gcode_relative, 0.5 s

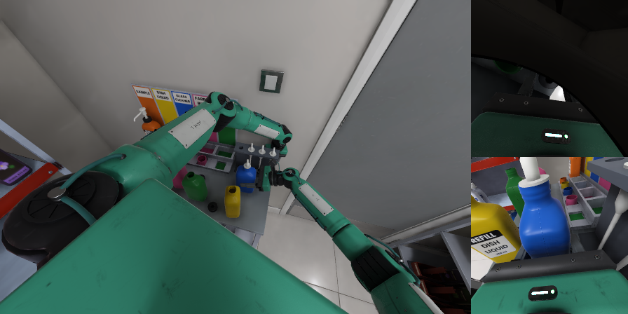R 496 238 86, -34 89 -30, 93 36 -1, 62. L 708 191 18, -5 9 -99, 55 -83 -10, 54. Base. Camera 122 43 739, 54 35 -76, 55 -84 0

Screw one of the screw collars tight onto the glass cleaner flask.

T1 G91 G1 X0.0 Y0.0 Z0.0 A0.0 B0.0 C0.0 S57.5
T2 G91 G1 X0.6 Y-2.1 Z4.2 A-0.1 B0.1 C-0.5 S39.8
